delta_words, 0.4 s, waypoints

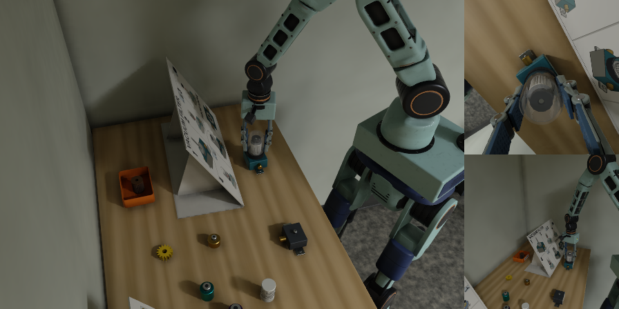R 79 927 992, 0 100 0, -100 0 6, 49. Camera 1001, 0 70 71, 100 -1 0

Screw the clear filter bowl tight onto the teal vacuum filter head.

R right 2 down 1 near 1 cw 50 close 9
